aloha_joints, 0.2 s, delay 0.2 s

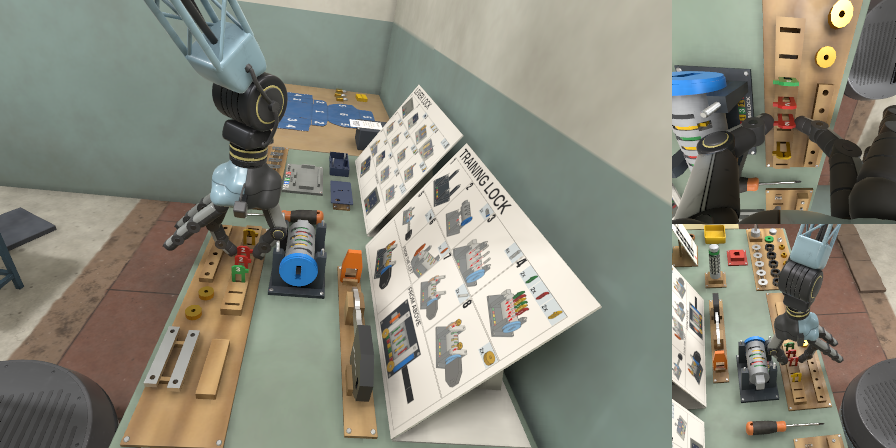R joints 28 46 39 115 -46 38 -128, 640 24 50, -3 0 -100, -98 18 3, 27, tips 0 -26 176, 30 125 157, 0 24 178, -30 125 157. Torso joints 518. Camera 637 -550 487, 24 80 -54, 97 -21 12
[0.496, 0.795, 0.681, 2.005, -0.801, 0.671, -2.241, 0.17, 0.000, -0.026, 0.176, 0.030, 0.125, 0.157, 0.000, 0.024, 0.178, -0.030, 0.125, 0.157, 0.518]

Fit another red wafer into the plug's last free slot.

[0.506, 0.782, 0.694, 2.007, -0.789, 0.683, -2.250, 0.06, 0.000, -0.013, 0.172, 0.030, 0.112, 0.167, 0.000, 0.006, 0.172, -0.030, 0.113, 0.166, 0.518]
